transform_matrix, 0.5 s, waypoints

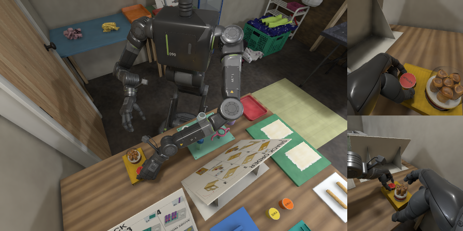R 425 -111 185, 34 48 -81, 94 -15 31, 87, tips 15 -4 124, 23 97 125, 7 98 126, -10 40 66, -21 40 59. L 603 -35 46, 3 -53 -85, -100 2 -4, 27, tips 16 -17 124, 15 -74 126, 7 -45 63, -10 -43 56, -22 -42 51. Base. Camera 752 222 830, -54 -22 -81, -33 94 -4
right matrix: -0.024 0.940 0.339 0.425 0.865 -0.150 0.478 -0.111 0.501 0.305 -0.810 0.185; gripper: 0.087; thumb: 0.015 -0.004 0.124; index: 0.023 0.097 0.125; middle: 0.007 0.098 0.126; ring: -0.010 0.040 0.066; little: -0.021 0.040 0.059
left matrix: -0.036 -0.999 0.025 0.603 -0.849 0.017 -0.529 -0.035 0.528 -0.041 -0.849 0.046; gripper: 0.027; thumb: 0.016 -0.017 0.124; index: 0.015 -0.074 0.126; middle: 0.007 -0.045 0.063; ring: -0.010 -0.043 0.056; little: -0.022 -0.042 0.051
base: 0.000 0.000 0.000

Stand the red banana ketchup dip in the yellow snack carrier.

right matrix: -0.025 0.940 0.340 0.425 0.865 -0.150 0.478 -0.111 0.501 0.306 -0.810 0.185; thumb: 0.015 -0.005 0.124; middle: 0.006 0.097 0.126; ring: -0.010 0.041 0.065
left matrix: -0.037 -0.999 0.027 0.603 -0.849 0.017 -0.529 -0.033 0.528 -0.042 -0.848 0.048; gripper: 0.046; thumb: 0.014 -0.003 0.124; index: 0.015 -0.082 0.126; middle: 0.007 -0.044 0.073; ring: -0.010 -0.041 0.063; little: -0.021 -0.040 0.057
